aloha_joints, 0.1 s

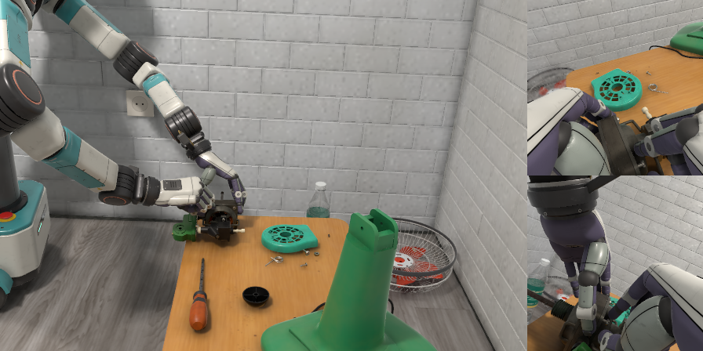R joints 44 71 -73 104 114 44 -29, 560 -325 339, 56 22 -80, 83 -13 55, 3, tips 15 32 122, 16 63 122, 6 37 87, -9 31 78, -18 32 70. L joints 78 -11 -89 59 23 -44 90, 596 -306 331, -14 -46 -88, -98 16 7, 73, tips 13 -8 123, 22 -97 121, 5 -95 124, -12 -95 120, -28 -91 104. Torso joints 7. Camera 435 -1469 951, 20 89 -41, 98 -20 4
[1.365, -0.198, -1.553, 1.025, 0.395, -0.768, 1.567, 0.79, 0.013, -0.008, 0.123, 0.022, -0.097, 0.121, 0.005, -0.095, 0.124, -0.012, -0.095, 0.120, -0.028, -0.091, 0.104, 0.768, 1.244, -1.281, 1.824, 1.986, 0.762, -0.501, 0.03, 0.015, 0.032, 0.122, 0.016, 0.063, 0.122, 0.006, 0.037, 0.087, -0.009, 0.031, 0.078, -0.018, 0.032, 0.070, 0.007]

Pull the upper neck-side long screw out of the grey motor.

[1.360, -0.197, -1.556, 1.023, 0.388, -0.769, 1.572, 0.62, 0.014, -0.054, 0.108, 0.020, -0.072, 0.124, 0.006, -0.077, 0.123, -0.012, -0.087, 0.120, -0.028, -0.091, 0.104, 0.769, 1.242, -1.280, 1.828, 1.993, 0.763, -0.510, 0.03, 0.015, 0.032, 0.122, 0.015, 0.063, 0.123, 0.006, 0.036, 0.086, -0.009, 0.031, 0.077, -0.017, 0.033, 0.071, 0.007]
